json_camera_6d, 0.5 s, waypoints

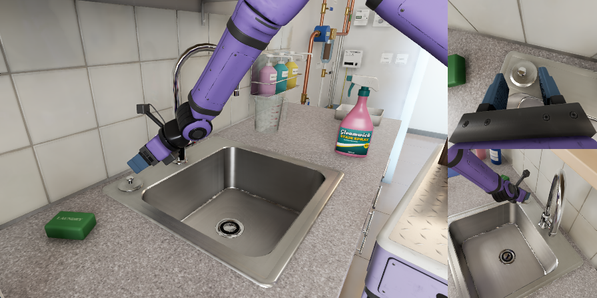R -217 30 689, -78 51 37, 17 -39 91, 52. Camera 1298, 1 -91 -40
{"arm": {"position": [-0.217, 0.030, 0.689], "rotation": [-0.603, -0.769, -0.212, 0.173, -0.386, 0.906], "gripper": 0.052}}

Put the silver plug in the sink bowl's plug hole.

{"arm": {"position": [-0.255, 0.070, 0.709], "rotation": [-0.598, -0.773, -0.211, 0.173, -0.382, 0.908], "gripper": 0.052}}
